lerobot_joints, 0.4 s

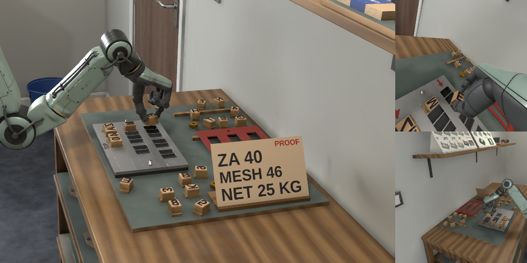R joints 22 12 125 19 -102 -20, 558 -101 91, 3 1 -100, 99 15 3, 12, tips 20 35 148, 21 78 150, 8 54 76, -14 52 68. Torso joints 628. Base. Camera -223 -1646 819, 47 78 -41, 87 -50 5
{"j1.pos": 21.9, "j2.pos": 11.8, "j3.pos": 125.4, "j4.pos": 19.3, "j5.pos": -102.2, "j6.pos": -20.4, "grip.pos": 11, "thumb_x.pos": 19.7, "thumb_y.pos": 34.6, "thumb_z.pos": 148.1, "index_x.pos": 20.6, "index_y.pos": 78.1, "index_z.pos": 149.6, "middle_x.pos": 8.0, "middle_y.pos": 54.2, "middle_z.pos": 75.5, "ring_x.pos": -13.8, "ring_y.pos": 52.1, "ring_z.pos": 67.6, "t1.pos": 628.1, "forward.pos": 0.0, "left.pos": 0.0, "turn_left.pos": 0.0}

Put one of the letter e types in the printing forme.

{"j1.pos": 14.5, "j2.pos": 4.0, "j3.pos": 136.3, "j4.pos": 2.4, "j5.pos": -102.1, "j6.pos": -2.1, "grip.pos": 0, "thumb_x.pos": 20.7, "thumb_y.pos": 48.7, "thumb_z.pos": 144.2, "index_x.pos": 22.4, "index_y.pos": 64.1, "index_z.pos": 145.9, "middle_x.pos": 8.0, "middle_y.pos": 53.4, "middle_z.pos": 76.2, "ring_x.pos": -13.8, "ring_y.pos": 52.2, "ring_z.pos": 67.7, "t1.pos": 628.1, "forward.pos": 0.0, "left.pos": 0.0, "turn_left.pos": 0.0}
